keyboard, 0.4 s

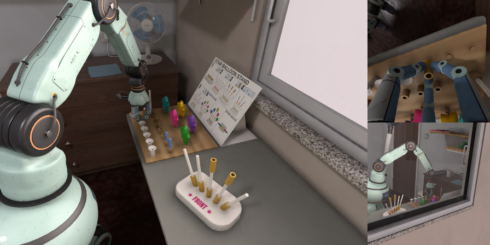R -191 606 936, 0 100 1, 49 -1 87, 11, tips 0 -14 146, 11 6 146, -12 7 147. Base. Camera 652, 2 56 83, 100 -3 0

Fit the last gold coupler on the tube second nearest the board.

> d10 r45 s17 k1 q2 x11
